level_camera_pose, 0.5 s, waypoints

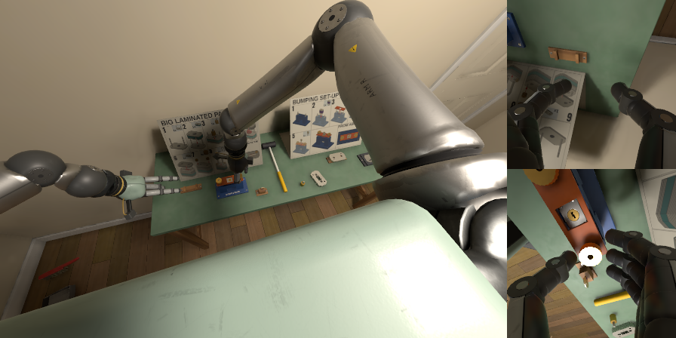R -58 637 357, 0 100 -1, 12 1 99, 32, tips 0 -26 145, 23 24 147, 0 24 146, -23 24 147. L -372 580 252, 12 95 29, -96 18 -20, 44, tips 0 31 145, 23 -103 129, 0 -30 147, -23 -103 129. Base. Head -16 58. Camera 1599, 0 85 52, 100 0 0
R485659339500600499512501599032t500500500i500500500m500500500r500500500 L407645313512595529404518480044t500500500i500500500m500500500r500500500 B500500500 E500500

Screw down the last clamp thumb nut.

R485659339500600499512501599008t500507499i500494500m500495501r500494500 Li500500501 E501500
